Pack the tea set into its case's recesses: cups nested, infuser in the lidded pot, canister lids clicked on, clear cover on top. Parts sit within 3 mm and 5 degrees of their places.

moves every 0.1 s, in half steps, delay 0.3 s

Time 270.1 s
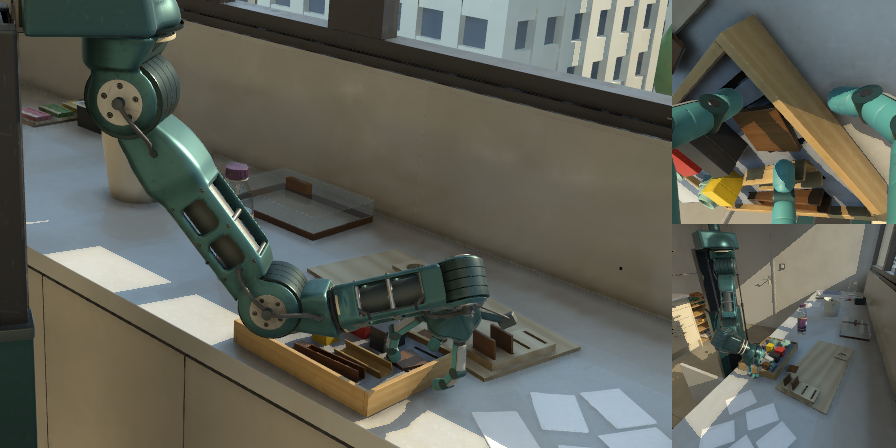C520 R546685606476591535454521414069t500458652i538522653m463521652e488651580

R493504498t500499500i499500500m499501500
R500508500i503502501
R503512500i502501500
R501510502
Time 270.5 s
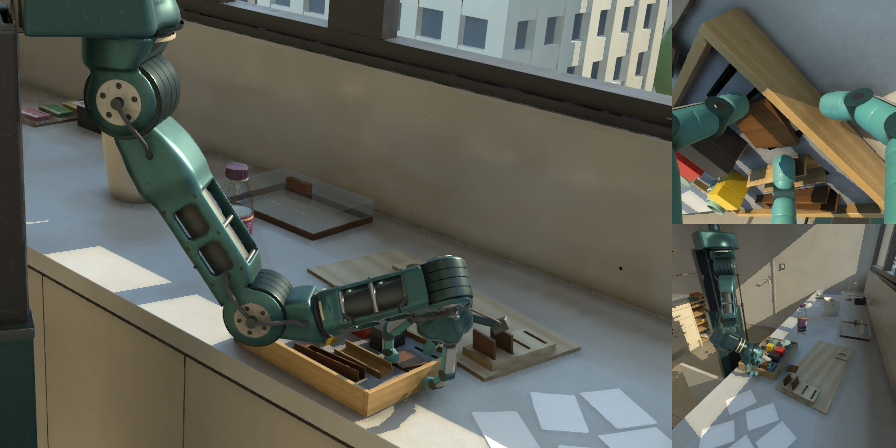C520 R544685605480591537445521419060t500462652i533519652m467519652e483654580

R498506501
hold
hold
hold
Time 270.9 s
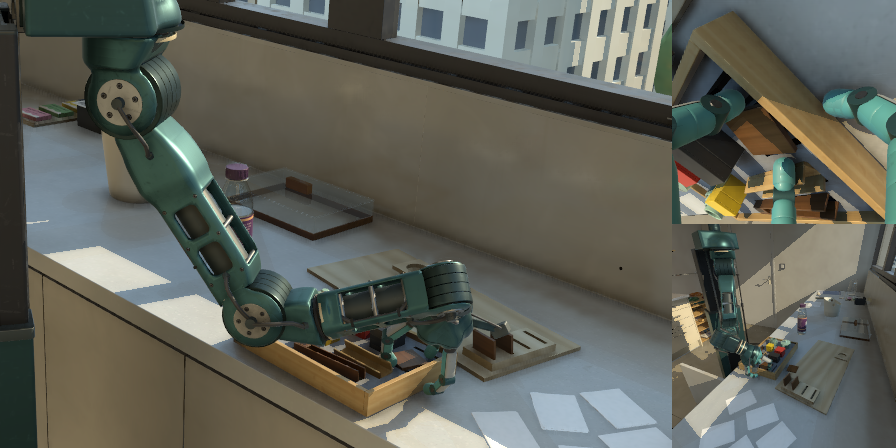C520 R544687605480591537445521419064t500460652i535520652m465520652e483654580

R502502499t500502500i498499500m502499500
R502504499t500505500i496498500m504498500
hold
Rt500505500i496498500
Ri497498500
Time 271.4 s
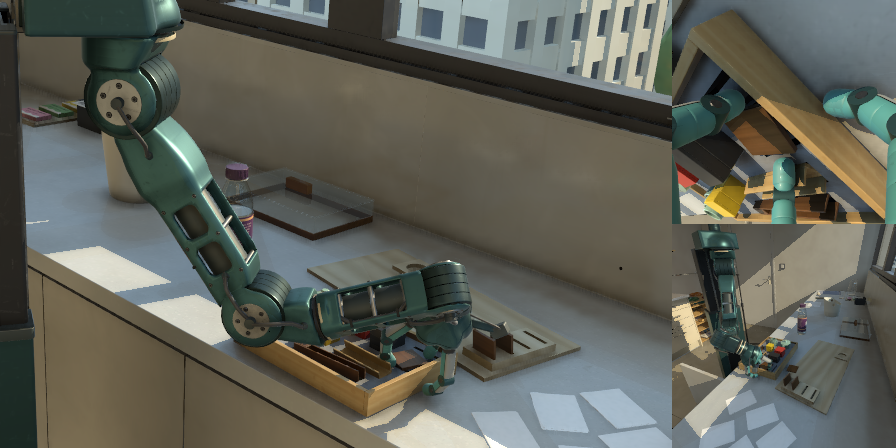C520 R544687605480591537445521419064t500460652i535520652m465520652e483654580

Rm504498500
hold
hold
Rt500504500i497498500m505497500
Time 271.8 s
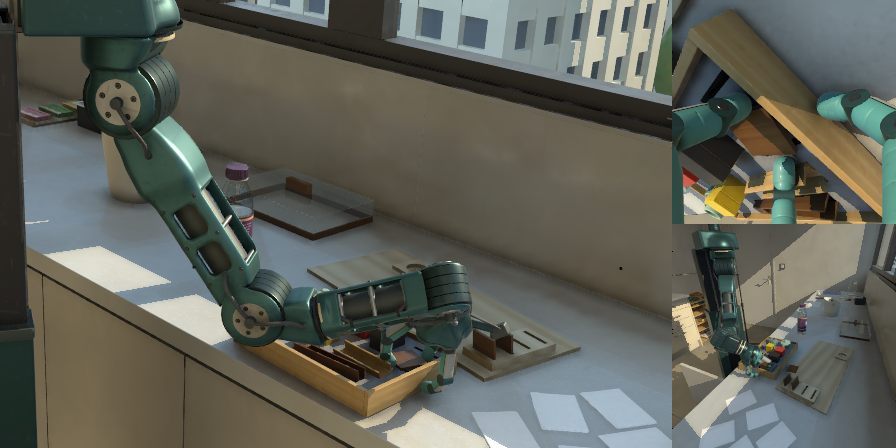C520 R544687605480591537445521419057t500465652i530517652m466520652e483654580

hold
R502504499t500501500i499499500m502499500
Rt500507498i493496498m509495498
Rt500512496i487492495m516491495
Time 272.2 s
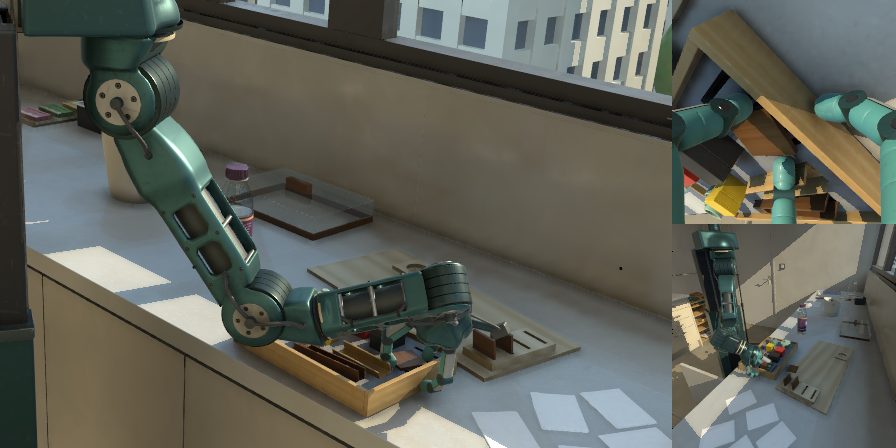C520 R544687605480591537445521419054t500466653i528516652m466520653e483654580

Rt500514496i485491494m518489494
Rt500506498i494497498m511494497
Rt500502499i499500500m507496498
Rt500502500m506496499
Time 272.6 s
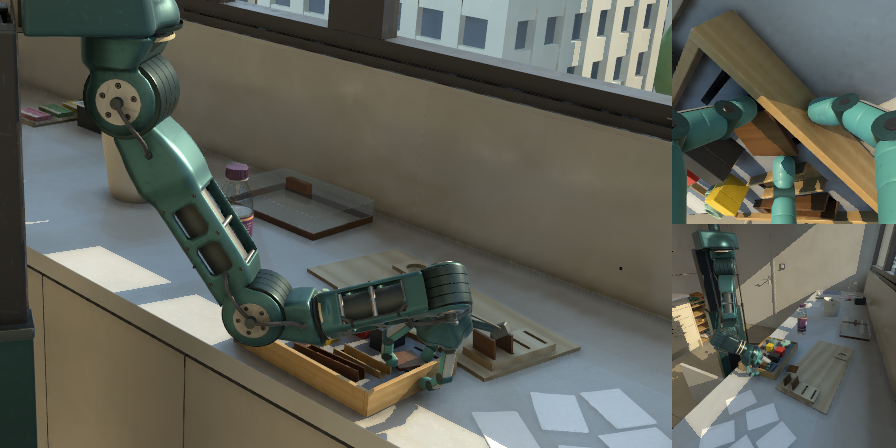C520 R544687605480591537445521419044t500471651i522513651m469518652e483654580

Ri501501500m507496498
hold
R498506501i499500500m506496498
hold
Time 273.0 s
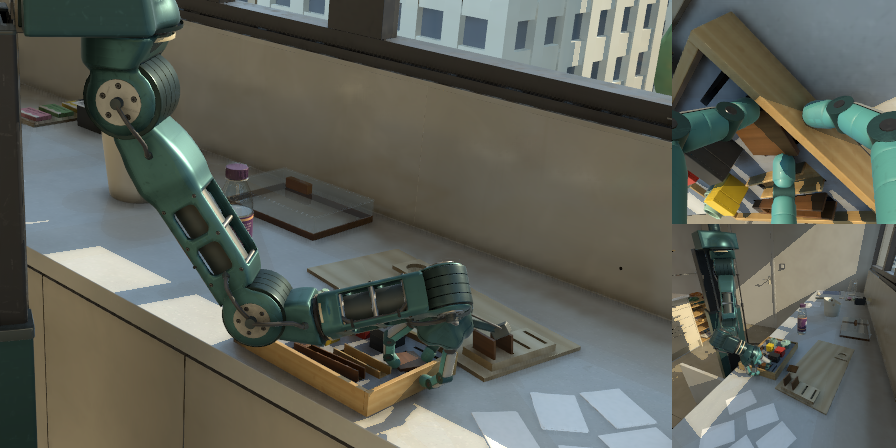C520 R544687605480591537446521419043t500471651i522512651m469518652e483654580

hold
R498502501m506496499
R498498501m506496499
R498492501m506496499
R498488501t500502499m504497499
R500480503t500504499i496498499m505497499
R500474503t500496501i505503501m499501501
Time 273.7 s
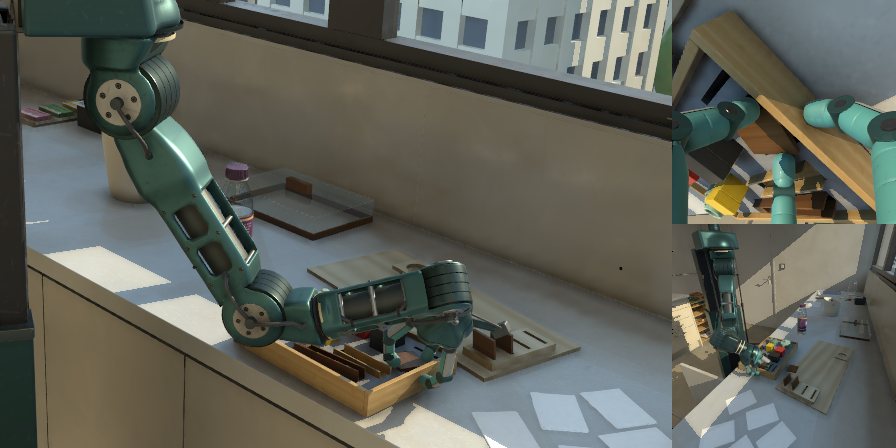C520 R544686605480591537445521419041t500472652i522513651m471516652e483654580

R498470501i506503502
R498474501i506504502
Ri503502501
Ri500500499
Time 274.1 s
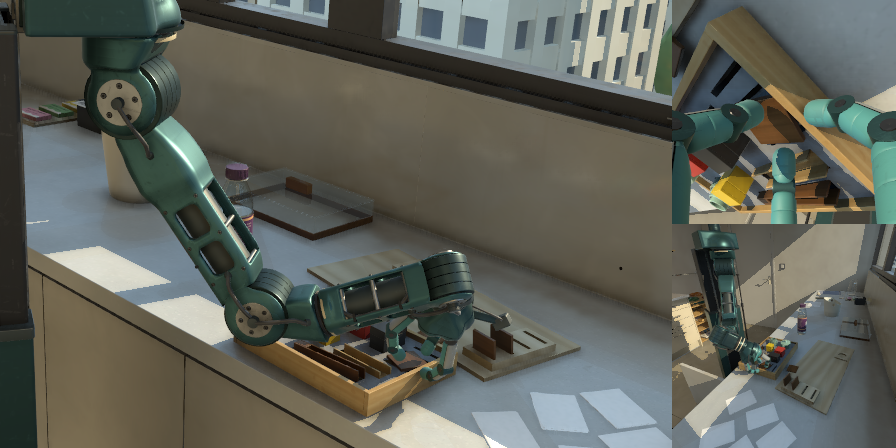C520 R544682605480591537446521419039t500473651i524514651m475514651e484653580

Ri499499499
R498500501496500498500t500495501i503502500m496502501
R497498505484500493500t500490500i508505500m491505500
R495496509471502487500t500490500m491505500
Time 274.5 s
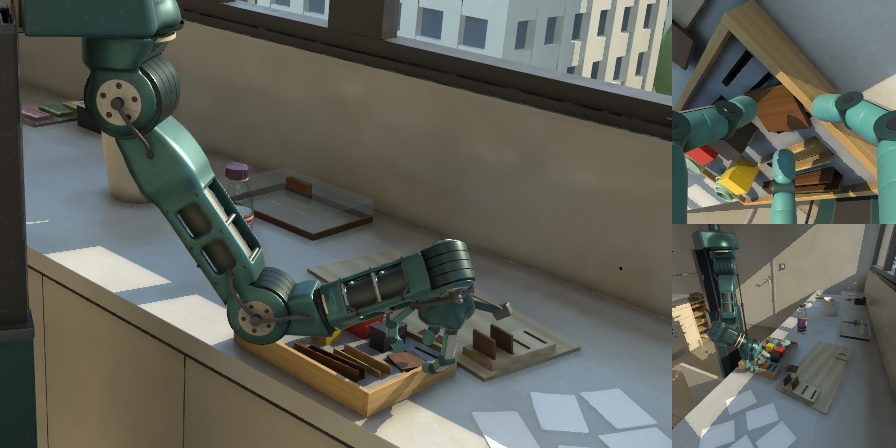C520 R544679605480591537446521419045t500470652i527516652m473515652e484653579

R493496511466502484500
R493496511466502484500i503502500
R495496509466500484500
R495496509466502484500
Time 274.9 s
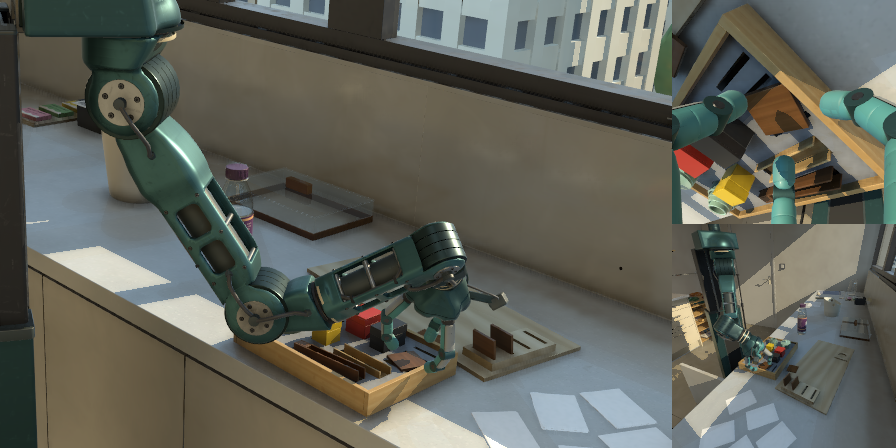C520 R543679606486596524446513417062t500460652i534520652m466520652e483654582

R495498509466502484500
R493498511467502485500
R493498511467500485500
R496496511466500484500
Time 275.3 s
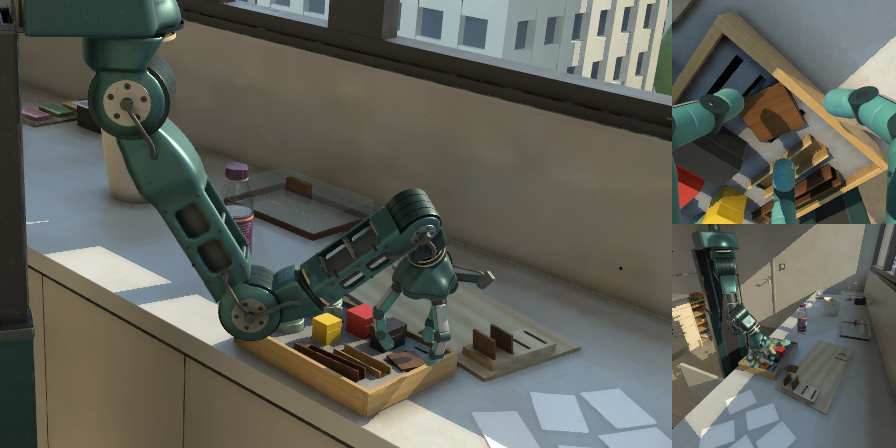C520 R542678607500600497446497416066t500459652i536521652m464521652e478657590

R496498511466502484500
R495498509468502483500
R493498511468502483500
R492498509466502484500
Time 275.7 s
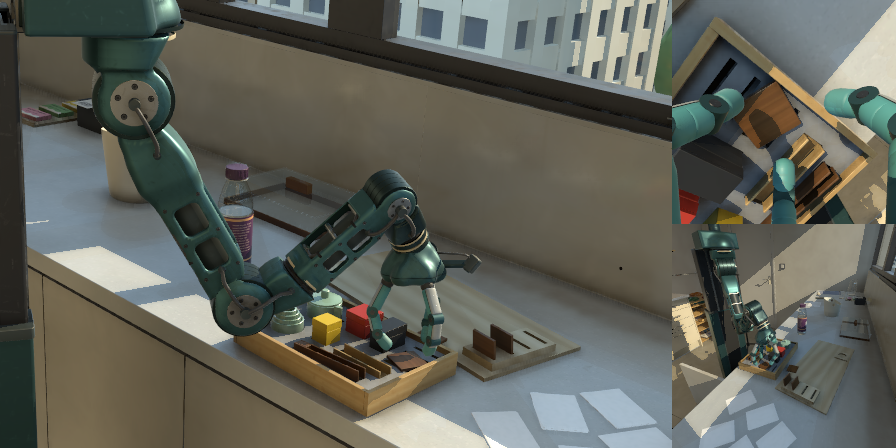C520 R542678609511596473444483419066t500459652i536521652m464521652e474659597

R495500509466500484500
R495500509468500483500
R495500509468502483500
R495498509468502483500
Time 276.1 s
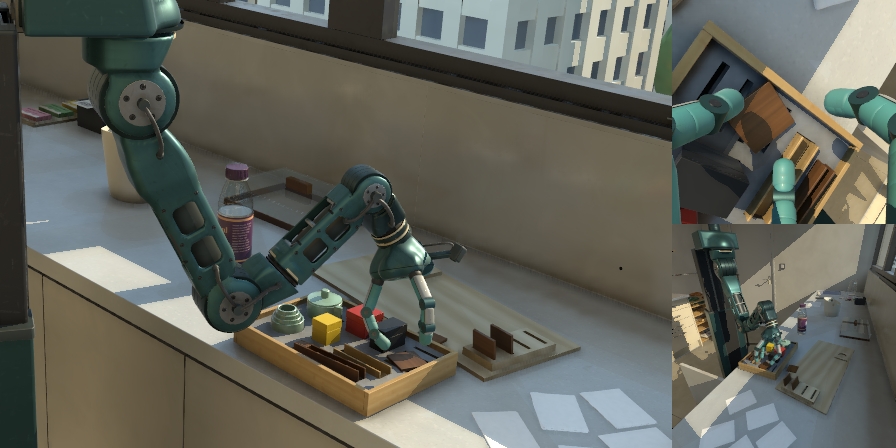C520 R541677610522584451440472425066t500459652i536521652m464521652e468660602

R495500509466500484500
R494500508470500486500
R497500505482500491500
hold
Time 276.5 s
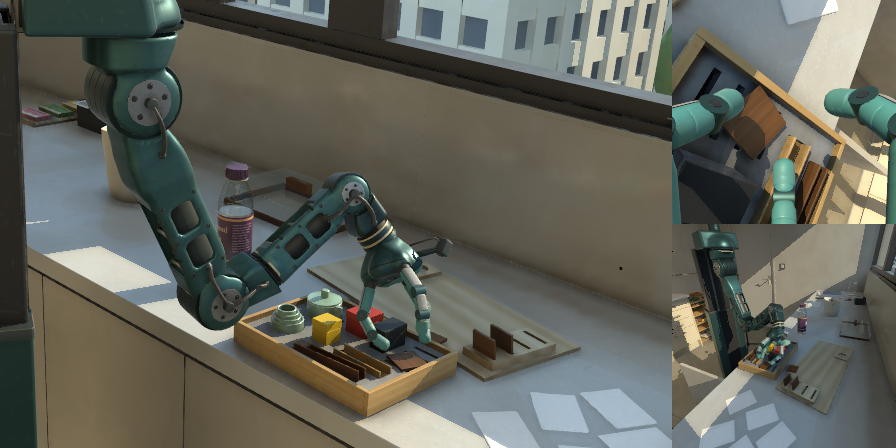C520 R540676611530569434436464432066t500459652i536521652m464521652e464661605

R502500499
hold
hold
R500512500
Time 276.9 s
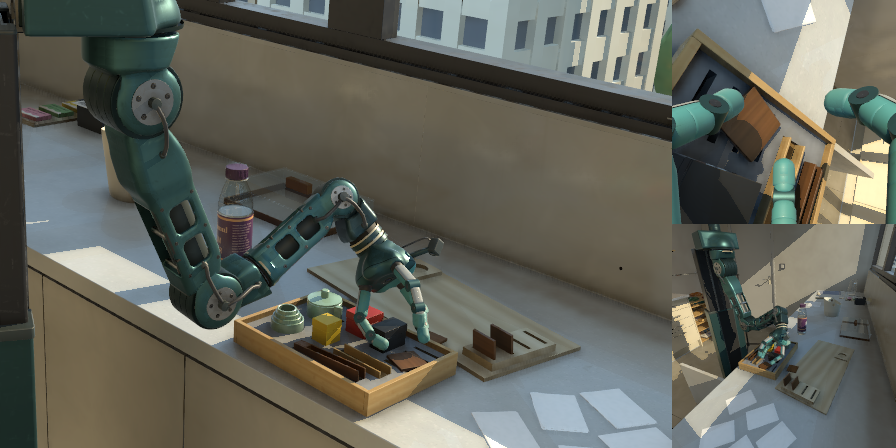C520 R539676612533560427434460437066t500459652i536521652m464521652e461662606

R499522498502500499500
R500524497
R500518497
R500512500
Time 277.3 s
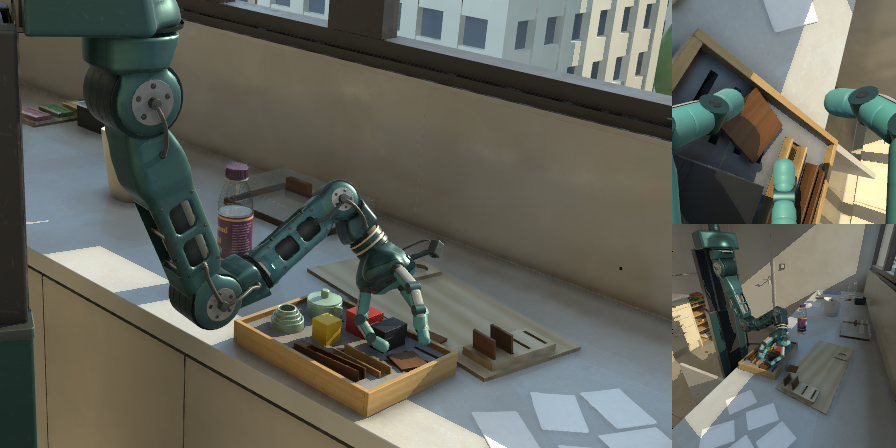C520 R540678612533560428434460436066t500459652i536521652m464521652e461662605

R498510501
R501508502
R500506500
hold
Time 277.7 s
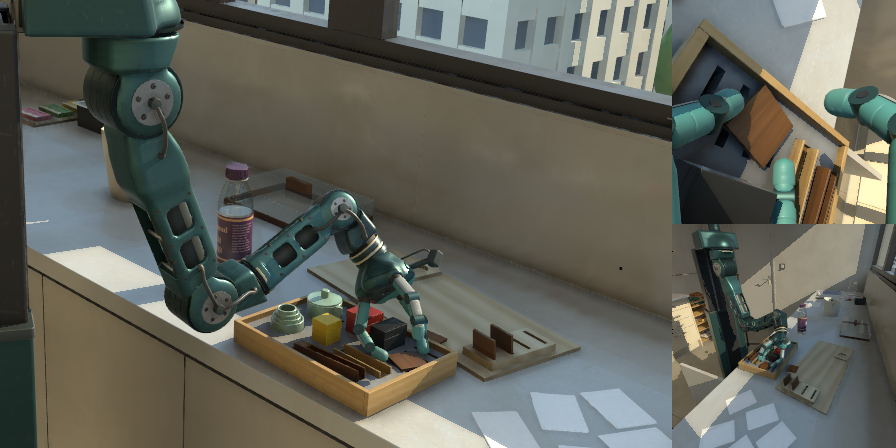C520 R540681612533560428434460436066t500459652i536521652m464521652e460663605

hold
R500504500t500502500i498499500m502499500
Rt500504500i496498500m504498500
hold
Rt500504500i496498500m504498500
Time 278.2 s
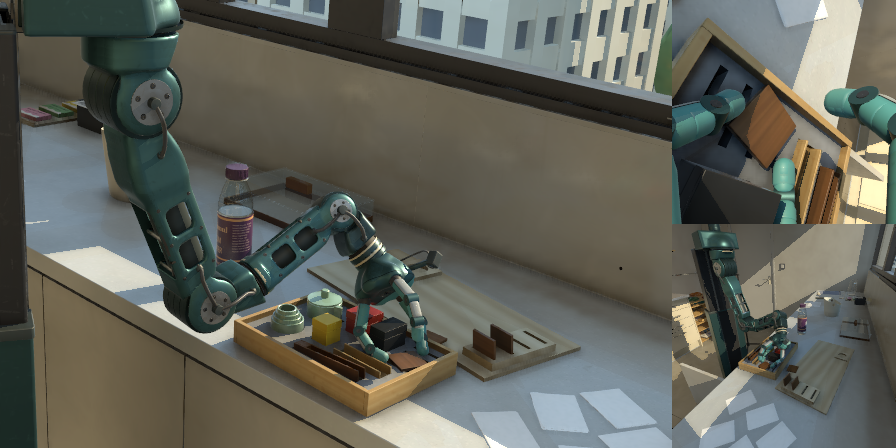C520 R540682612534560428434461436065t500460652i536521652m465520652e459663604

Rt500504500i496498500m504498500
Rt500504500i496498500
Rt500504500i496498500m503498500
Rt500504500i496498500m504498500
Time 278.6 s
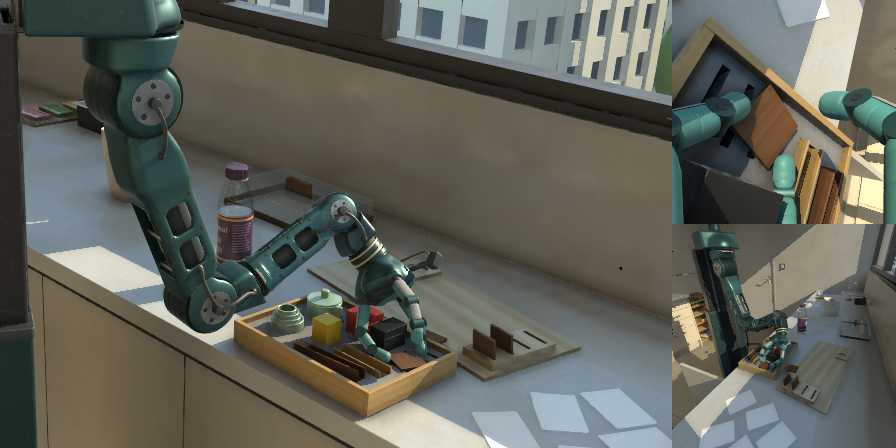C520 R540682612534560428434461436056t500464652i532518652m469518652e459663604

Rt500504500i496498500
Rt500505500i496498500m504498500
Rt500505500i496498500m504498500
Rt500505500i496498500m504498500
Rt500499500i496498500m501500500
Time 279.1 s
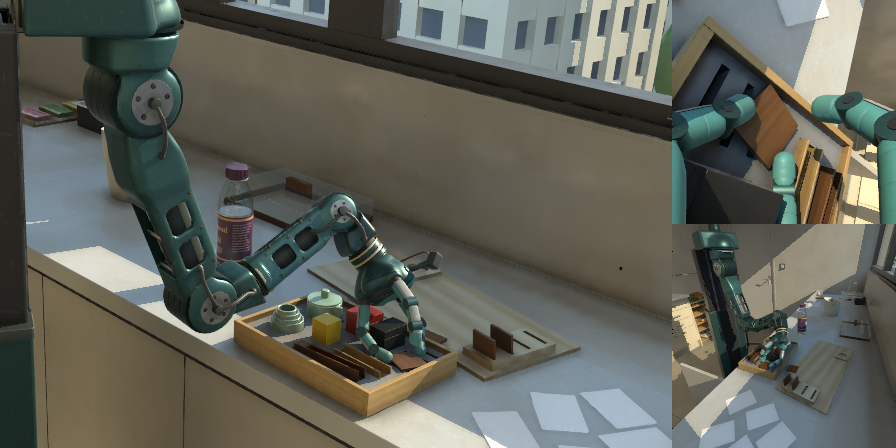C520 R540682612534560428434461436048t500468652i527515652m471517652e459663604

Rt500500499i496498500
Ri496498500
Ri496498500
Rt500499500i496498500
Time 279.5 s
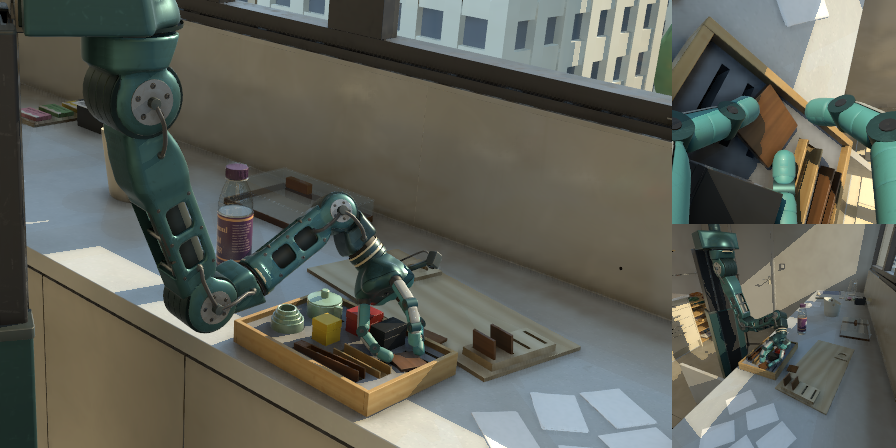C520 R540682612534560428434461436042t500470653i522513652m472516653e460663604

Ri496498500
Ri496498500
Ri496498500
Ri496498500
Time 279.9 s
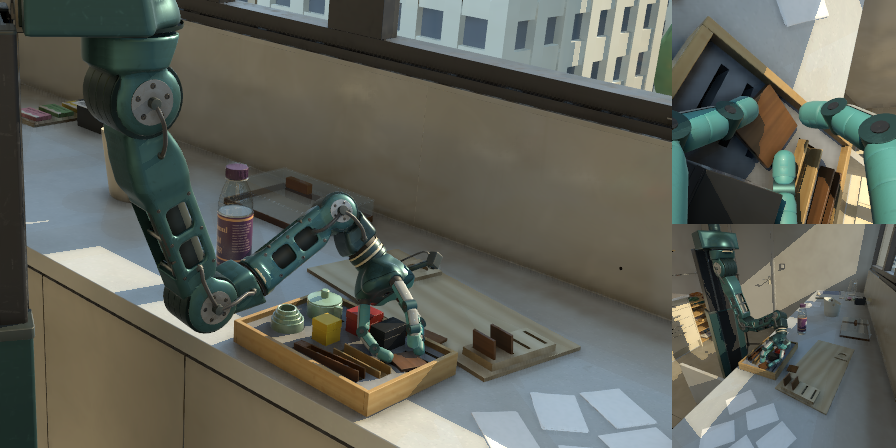C520 R540682612534560428434461436039t500470652i518510652m472516653e460663604

Ri496498500
Ri496498500
Ri496498500
Ri496498500
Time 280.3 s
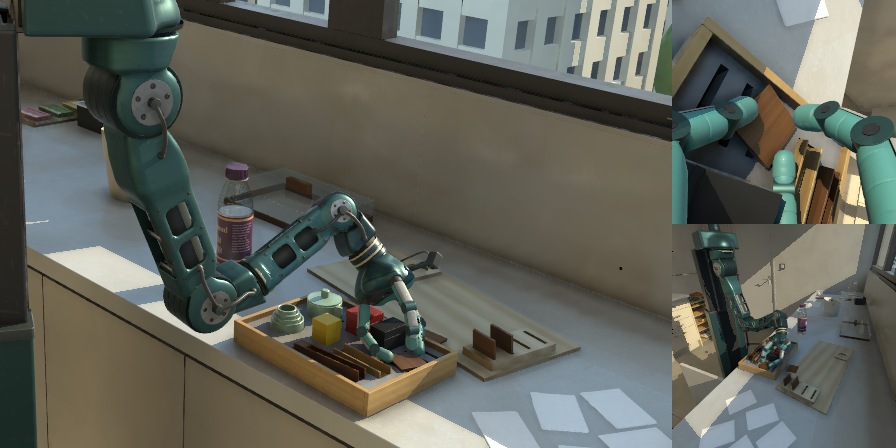C520 R540682612534560428434461436036t500470652i513508652m472516653e460663604

Ri496497500
Ri496497500
Ri495497500
Rt500502500i497498498m504498499
